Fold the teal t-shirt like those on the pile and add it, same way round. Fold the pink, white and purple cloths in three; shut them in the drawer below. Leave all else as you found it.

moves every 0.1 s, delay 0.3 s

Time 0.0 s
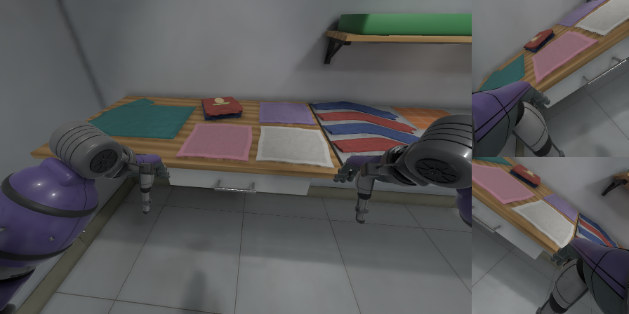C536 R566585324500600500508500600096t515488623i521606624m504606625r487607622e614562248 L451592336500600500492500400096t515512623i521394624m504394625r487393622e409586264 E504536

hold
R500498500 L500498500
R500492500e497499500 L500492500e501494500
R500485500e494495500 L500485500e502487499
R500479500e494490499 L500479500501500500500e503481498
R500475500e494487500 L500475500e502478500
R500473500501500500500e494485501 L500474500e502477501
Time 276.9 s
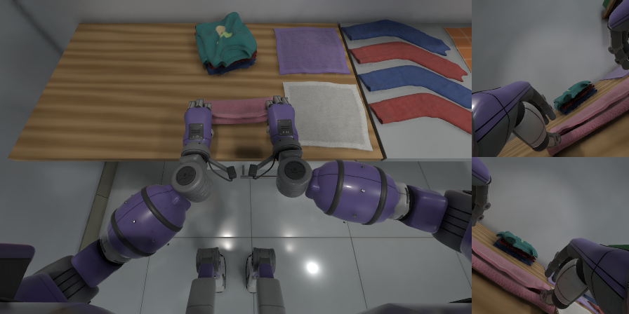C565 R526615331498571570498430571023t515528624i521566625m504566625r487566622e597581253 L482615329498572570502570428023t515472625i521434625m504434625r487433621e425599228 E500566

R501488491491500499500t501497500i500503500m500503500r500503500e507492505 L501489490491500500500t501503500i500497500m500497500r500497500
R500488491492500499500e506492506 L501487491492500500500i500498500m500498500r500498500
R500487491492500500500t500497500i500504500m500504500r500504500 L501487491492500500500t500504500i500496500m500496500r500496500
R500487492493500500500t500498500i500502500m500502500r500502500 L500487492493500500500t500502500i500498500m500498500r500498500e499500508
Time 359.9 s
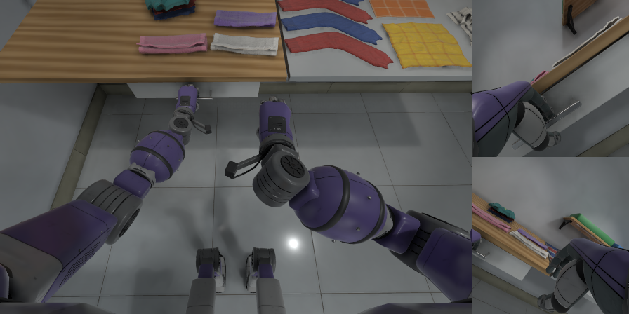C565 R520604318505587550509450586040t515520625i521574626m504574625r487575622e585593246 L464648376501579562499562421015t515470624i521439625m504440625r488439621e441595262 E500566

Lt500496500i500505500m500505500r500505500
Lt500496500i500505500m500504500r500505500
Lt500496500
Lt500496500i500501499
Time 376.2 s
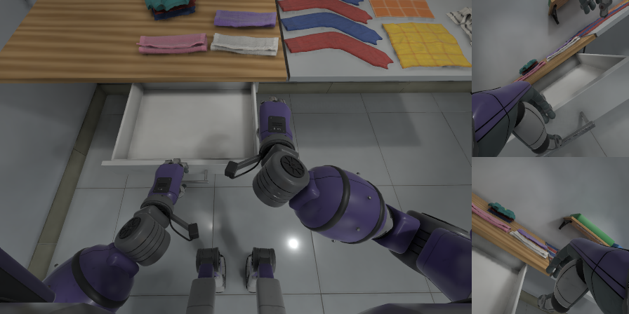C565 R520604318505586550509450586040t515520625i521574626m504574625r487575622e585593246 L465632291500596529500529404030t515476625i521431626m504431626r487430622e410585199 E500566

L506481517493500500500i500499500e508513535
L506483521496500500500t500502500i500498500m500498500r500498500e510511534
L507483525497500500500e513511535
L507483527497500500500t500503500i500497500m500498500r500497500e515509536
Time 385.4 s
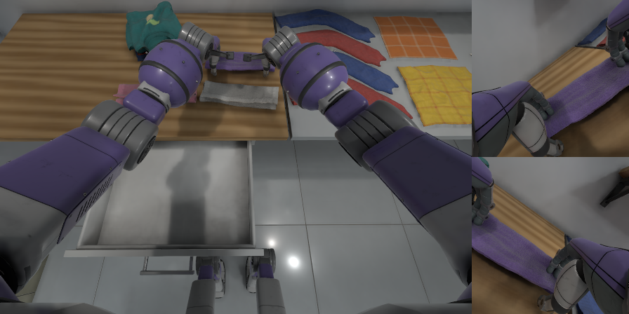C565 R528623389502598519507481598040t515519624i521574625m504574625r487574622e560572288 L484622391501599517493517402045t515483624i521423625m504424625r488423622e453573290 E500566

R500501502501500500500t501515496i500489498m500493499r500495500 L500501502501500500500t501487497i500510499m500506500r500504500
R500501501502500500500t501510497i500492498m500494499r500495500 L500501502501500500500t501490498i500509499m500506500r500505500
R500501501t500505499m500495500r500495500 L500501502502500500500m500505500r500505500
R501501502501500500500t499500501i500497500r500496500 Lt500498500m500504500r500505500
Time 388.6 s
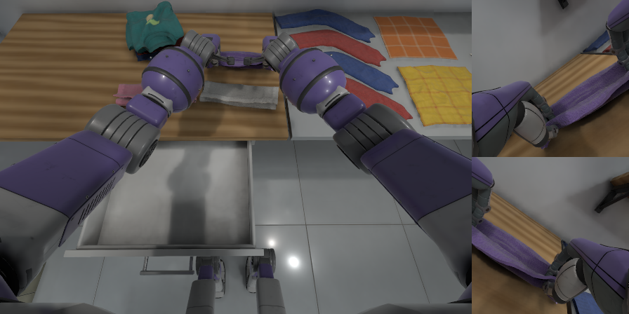C565 R529622392502596528506472596002t517541622i520559625m504558624r487555622e560573288 L485622395502596529493529404003t516459622i521441625m504441624r488445622e454574289 E500566

R500487497504500500500 L500488497504500499500
R500488497504500500500 L499487497504500500500
R499487497504500500500 L499487497504500500500i499512496m500505499
R500488497503500500500 L500487497503500500500t501486494r500501500
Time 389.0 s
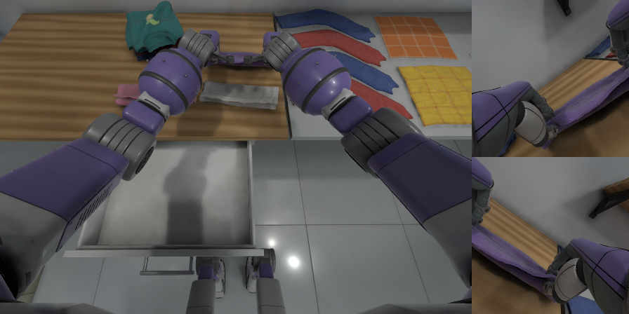C565 R529617391502594533506467594002t516541622i520559625m504558625r487555622e563574286 L485617394502594533494533406003t517459622i521441625m504442624r488445622e451577287 E500566

R500489498503500499500 L500489498503500500500m501506498
R500490498503500499500 L500490498503500500500t501485494i500513496
R500492498503500500500 L500492498503500500500
Rt501514495 L500495499i500513495r500501500
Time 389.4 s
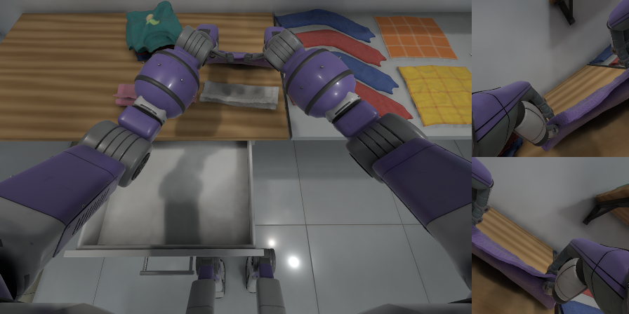C565 R529612390502593538506462592002t516541622i520559625m504558625r487555622e566576285 L485612393502593538493538408002t516459622i520441625m504442625r488446622e449579285 E500566

Li499513495m500506498
Ri500488496r500499500
Rt501514494
Rm500494498 Lt501484494m500506497
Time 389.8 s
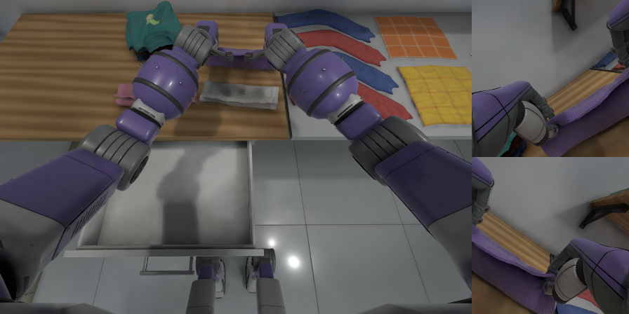C565 R528609389503591541506459591002t516542622i520559625m504558625r487555622e567576284 L484609392502591541494541409002t517459622i521441626m505442625r488447622e448580283 E500566

Rt501515494
hold
Ri499487495r500499500 Li499514495r500501500
R500499500 L500499500
R499495499 L500495499t501484493
R499490497 L499491497
R499487496 L498488495e492499500
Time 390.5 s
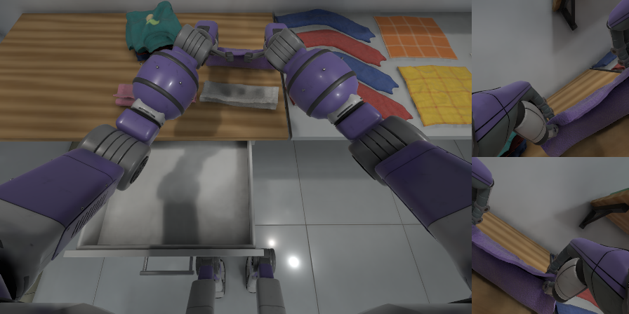C565 R529609389503591541506459591002t517542622i521559625m504558625r487553622e567576284 L484609392502591541493541409002t517458623i521441626m504443625r488447622e448580283 E500566

R499487495 L498487494
R498486494 L498485494
R498486493 L498486493
R497486492 L497486492e489499499
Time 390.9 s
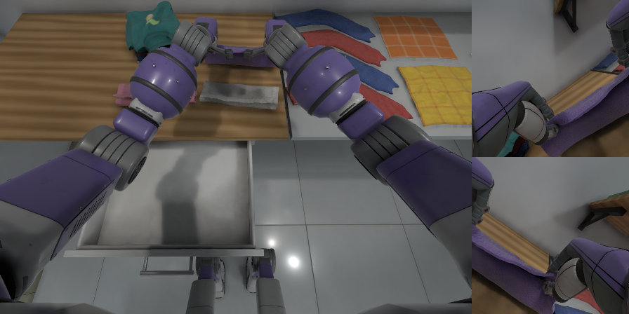C565 R528606388503591541506459591002t516542622i520559625m504558625r487553622e568576283 L484606391502591541493541409002t516458623i520441626m504443625r488448622e446580283 E500566

R497488491 L496488491500499500500e488500499
R496491490e507499499 L496491489
R496494488 L496495487
R495496486499499500500 L495497486499500500500
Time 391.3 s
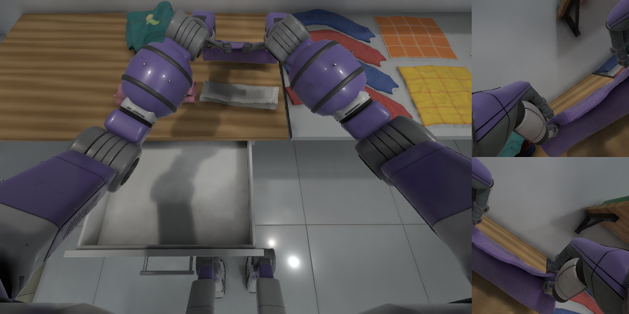C565 R527600385503591541506459591002t516542622i520559625m504558625r487553622e570576283 L483600388502591541494541409002t516458623i520441626m504443625r488448622e442580283 E500566

R494500484 L493499484498499500500
R492501481498499500500 L491500480
R491501478 L491500477
R489499475 L489500474498500500500
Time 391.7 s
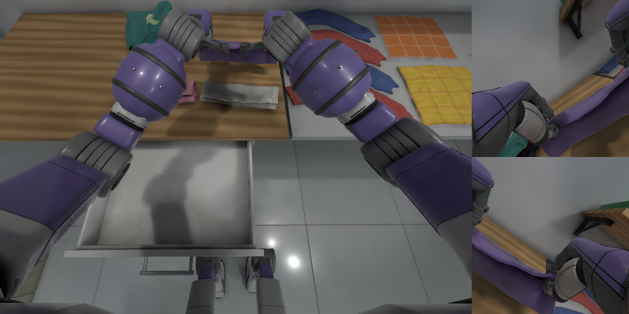C565 R525597380502591540505459591002t516542622i520559625m504558625r487553622e572576282 L481597383502591541494541409002t516458623i520441626m504443625r488448622e438582280 E500566

R488500471498500500500 L488500471
R486500469498499500500 L486500468498499500500
R485501466498499500500e501508491 L484501465498499500500
R484501465498499500500e500508491 L484501464498499500500e477505475
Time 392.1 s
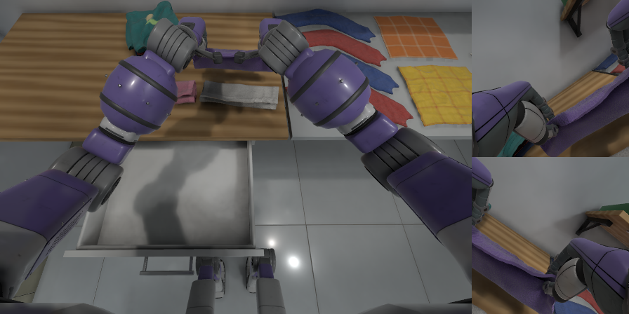C565 R521597371502592539505461592002t516542622i520559625m504558625r487553622e573579279 L478597374502592539495539408002t516459623i520441626m504443625r488448622e433585274 E500566

R483500463e497509490 L483501462498499500500e475503473
R482500462498500500500e494510490 L482500461498499500500
R482500462498500500500e493510490 L482500460
R482501462498499500500e491510490 L482501460498499500500
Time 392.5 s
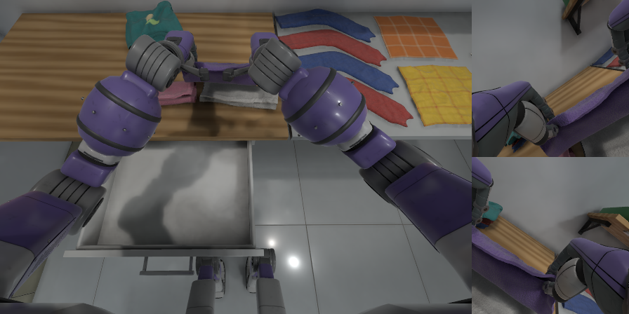C565 R515597358501593537504463593002t516542622i520559625m504558625r487553622e573583274 L471597359502593537496537407002t516459623i520441626m504443625r488448622e424589264 E500566

R483501463498499500500e491510491 L482501462497499500500
R483501464498499500500e489509492 L483501464
R483501466498499500500e488509492 L484501465498499500500
R485501468498499499500e488508493 L485501467498499500500
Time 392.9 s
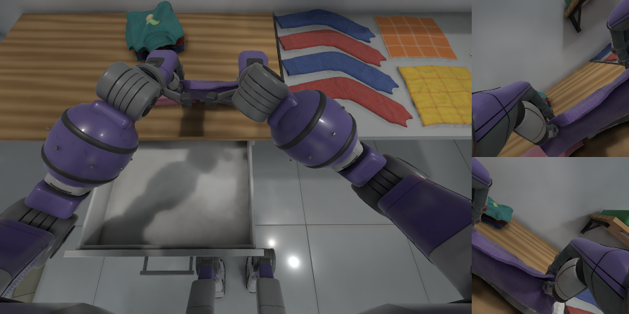C565 R508597342501594535503465594002t516542622i520559625m504558625r487553622e571587270 L464598343501594535497535406002t516459623i520441626m504443625r488448622e414589252 E500566

R486501471e488507493 L486501471
R488502475499500500500e489506493 L487502474
R488504477e491506492 L488505476499500501500
R489509477 L488509477
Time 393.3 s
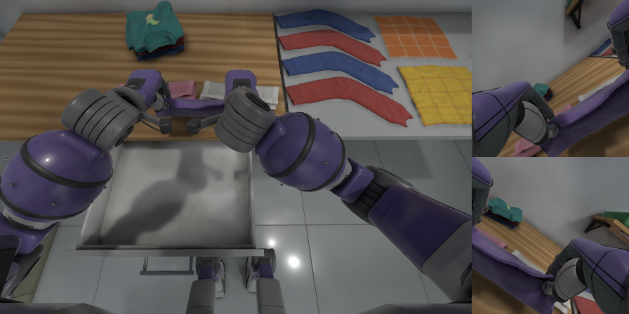C565 R501598327501595532502468595002t516542623i520559625m504558625r487553622e566591267 L457598328501595533498533405002t516459623i520441626m504443625r488448622e405587239 E500566

R489512477 L488512477500499500500
R489516478501499500500 L489516478501499500500
R490518480 L490519479
R492520483 L492519482501500500500
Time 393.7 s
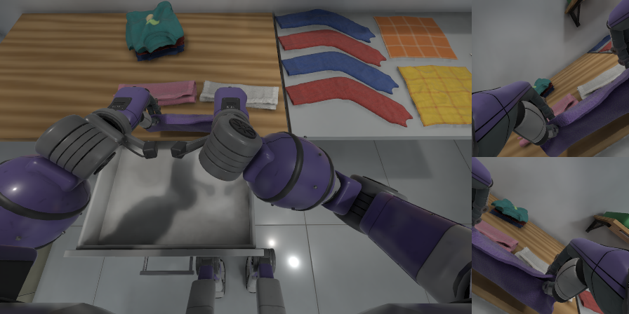C565 R496600317500595532502468595002t516542623i520559625m504558625r487553622e562594263 L452600318500595532498532405002t516459623i520441626m504443625r488448622e398582228 E500566

R493521485501500500500 L492520485
R495520489e502503492 L494520489
R497519493 L496519493501499500500
R498518497501500500500 L499519496
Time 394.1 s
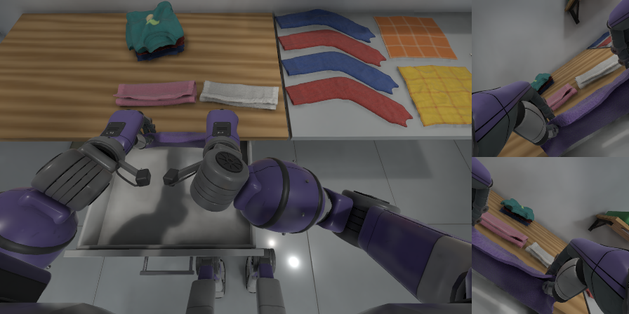C565 R491607309500594533501467594002t516542623i520559625m504558625r487553622e561597257 L447607309501594533499533406002t516459623i520441626m504443625r488448622e396578214 E500566

R499517499502500500500 L500517499502500500500m500506497
R500517500 L500517500
R500516500501500500500 L500516500502500500500
R501516501502500500500 L500516501
